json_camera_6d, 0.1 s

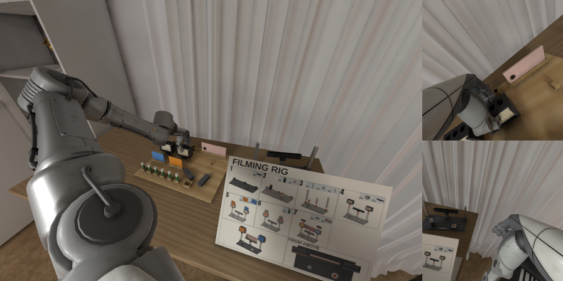R 532 108 318, -26 73 64, 56 -42 71, 104, tips 9 -10 133, 25 112 135, 7 113 135, -11 113 131. L -146 38 874, 0 84 55, -39 50 -77, 28, tips 15 -28 134, 26 -72 135, 6 -72 135, -11 -46 60. Base. Head 46 33. Camera 586, 0 -84 -55
{"right": {"position": [0.532, 0.108, 0.318], "rotation": [-0.787, -0.543, 0.294, 0.559, -0.423, 0.713], "gripper": 0.104, "thumb": [0.009, -0.010, 0.133], "index": [0.025, 0.112, 0.135], "middle": [0.007, 0.113, 0.135], "ring": [-0.011, 0.113, 0.131]}, "left": {"position": [-0.146, 0.038, 0.874], "rotation": [0.921, 0.211, -0.326, -0.389, 0.504, -0.771], "gripper": 0.028, "thumb": [0.015, -0.028, 0.134], "index": [0.026, -0.072, 0.135], "middle": [0.006, -0.072, 0.135], "ring": [-0.011, -0.046, 0.060]}, "base": [0.000, 0.000, 0.000], "head": [0.809, 0.572]}

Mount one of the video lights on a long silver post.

{"right": {"position": [0.532, 0.108, 0.318], "rotation": [-0.787, -0.543, 0.294, 0.559, -0.423, 0.713], "gripper": 0.104, "thumb": [0.009, -0.010, 0.133], "index": [0.025, 0.112, 0.135], "middle": [0.007, 0.113, 0.135], "ring": [-0.011, 0.113, 0.131]}, "left": {"position": [-0.146, 0.032, 0.870], "rotation": [0.921, 0.211, -0.327, -0.389, 0.504, -0.771], "gripper": 0.013, "thumb": [0.017, -0.049, 0.128], "index": [0.025, -0.062, 0.132], "middle": [0.006, -0.061, 0.131], "ring": [-0.012, -0.047, 0.060]}, "base": [0.000, 0.000, 0.000], "head": [0.809, 0.572]}
